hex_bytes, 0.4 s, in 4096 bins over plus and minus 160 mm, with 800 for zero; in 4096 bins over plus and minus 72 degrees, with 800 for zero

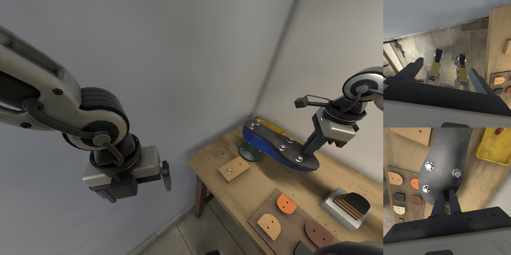R 367 328 265, 0 100 0, 44 0 90, 13. L -115 310 128, 0 100 0, 98 0 21, 110. Base. Camera 492, 0 67 74, 100 0 0

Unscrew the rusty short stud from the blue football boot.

8008008008047FD48CFFF800800800800800800000800800800
